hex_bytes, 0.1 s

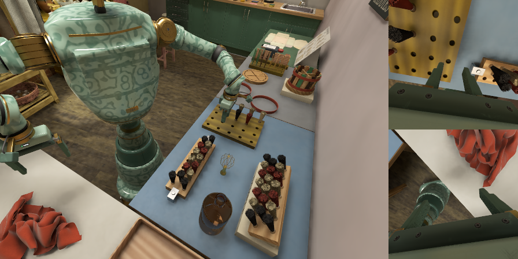R -446 503 315, 1 100 0, -82 0 -58, 110. L 196 583 661, 1 100 -1, -48 0 -88, 42. Base. Camera 710, 5 72 69, 100 -6 0

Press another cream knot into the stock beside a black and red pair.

8008008008008008000008346D48068008008009DC800800800
